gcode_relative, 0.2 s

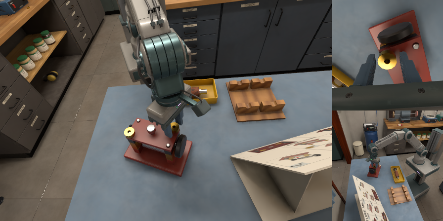R 680 -59 138, 0 -1 -100, 54 -84 1, 39. Camera 947 -120 548, -62 11 -77, 32 94 -12

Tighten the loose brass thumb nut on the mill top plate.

G91 G1 X-0.4 Y0.3 Z-0.2 A0.0 B0.0 C23.6 S38.6
